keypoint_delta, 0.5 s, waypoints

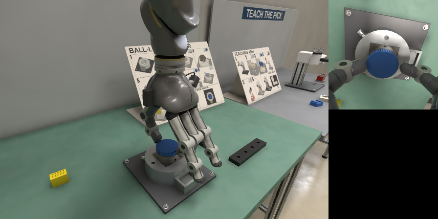R 11 258 352, 0 100 0, 70 0 -71, 55, tips 0 -40 164, 30 109 169, 0 38 164, -30 108 169. Base. Camera 337, 0 43 91, 100 -1 0

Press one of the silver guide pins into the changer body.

R506490511515500480487499518t500512493i500515488m500487495r500516487 B500500500
